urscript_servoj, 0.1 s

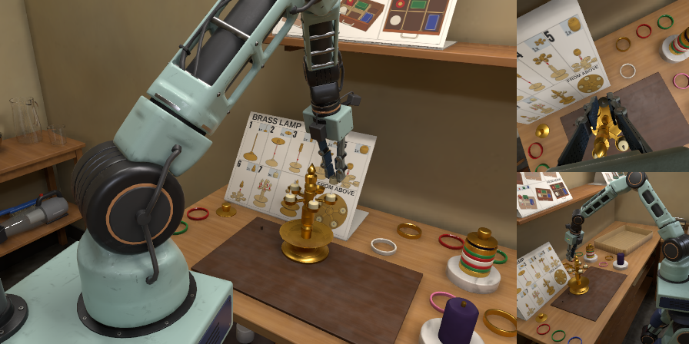R joints 38 39 35 96 -44 37 -137, 624 -151 219, 31 -14 -94, -39 -92 0, 21. Torso joints 410. Base. Camera -314 -284 624, 86 31 -41, 35 -94 2
servoj([0.6570, 0.6808, 0.6081, 1.6797, -0.7621, 0.6495, -2.3990])
rq_move(216)
set_torso([0.410])
set_base([0.000, 0.000, 0.0000])

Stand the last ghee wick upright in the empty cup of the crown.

servoj([0.6364, 0.6565, 0.6258, 1.7222, -0.7624, 0.6394, -2.3926])
rq_move(234)
